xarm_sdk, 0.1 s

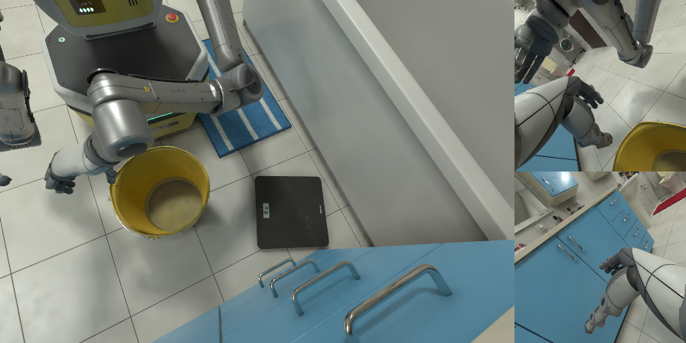R 582 -299 590, 91 38 -18, 39 -92 3, 104, tips 9 -10 133, 25 112 135, 7 113 135, -11 113 131. L 527 -180 416, 9 -16 -98, 30 94 -13, 64, tips 12 -12 134, 25 -93 136, 6 -90 135, -11 -90 131. Camera 805 13 995, -23 27 -93, 43 89 15
right.set_servo_cartesian([581.9, -299.1, 590.1, 169.9, -79.7, 33.1])
right.set_gripper_position(850)
right.move_thumb(8.8, -9.9, 133.1)
right.move_index(24.9, 112.2, 134.9)
right.move_middle(6.5, 112.7, 135.4)
right.move_ring(-11.4, 113.1, 131.4)
left.set_servo_cartesian([527.4, -180.3, 416.4, -172.5, 7.8, 163.3])
left.set_gripper_position(521)
left.move_thumb(12.2, -11.8, 134.3)
left.move_index(24.7, -92.5, 136.0)
left.move_middle(6.4, -90.4, 135.3)
left.move_ring(-11.2, -90.5, 131.3)

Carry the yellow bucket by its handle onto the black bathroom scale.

right.set_servo_cartesian([582.0, -298.8, 590.6, 169.3, -79.7, 33.7])
left.set_servo_cartesian([502.9, -199.1, 382.8, -181.1, 16.1, 152.5])
left.set_gripper_position(508)
left.move_thumb(11.8, -12.3, 134.3)
left.move_index(24.7, -89.9, 135.9)
left.move_middle(6.4, -89.7, 135.3)
left.move_ring(-11.2, -89.9, 131.3)
